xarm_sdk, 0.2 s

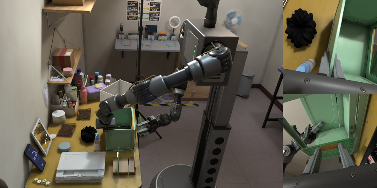R 398 15 89, 89 45 0, 0 0 -100, 41. L 608 67 126, 0 -50 -86, -100 -1 0, 5. Base. Camera 563 1319 1091, -11 -86 -49, -99 10 5
right.set_servo_cartesian([398.3, 15.2, 89.4, -90.0, 0.2, -63.4])
right.set_gripper_position(317)
left.set_servo_cartesian([607.9, 67.4, 125.9, 179.9, -30.2, -89.6])
left.set_gripper_position(42)
base.move(0.0, 0.0, 0.0)

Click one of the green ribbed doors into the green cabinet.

right.set_servo_cartesian([404.4, 13.3, 89.3, -90.0, 0.5, -63.6])
right.set_gripper_position(239)
left.set_servo_cartesian([607.4, 67.3, 126.2, 179.6, -30.2, -89.3])
left.set_gripper_position(0)
base.move(0.1, 0.0, 0.0)
